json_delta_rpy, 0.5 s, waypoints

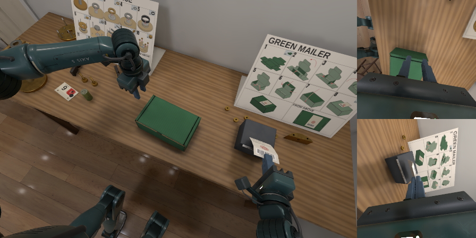R 532 -356 165, 89 9 -45, 45 4 89, 0. L 569 119 137, 0 1 -100, 100 -1 0, 28. Base. Camera 315 -157 648, 39 17 -90, 46 -89 3

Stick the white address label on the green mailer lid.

{"right": {"position": {"x": -13.0, "y": 92.6, "z": 23.1}, "rotation": {"roll": 0.1, "pitch": -2.2, "yaw": -1.5}}, "left": {"position": {"x": -0.1, "y": -0.1, "z": 0.1}}, "base": {"forward": 0.1, "left": 0.0, "turn_left": 0.0}}
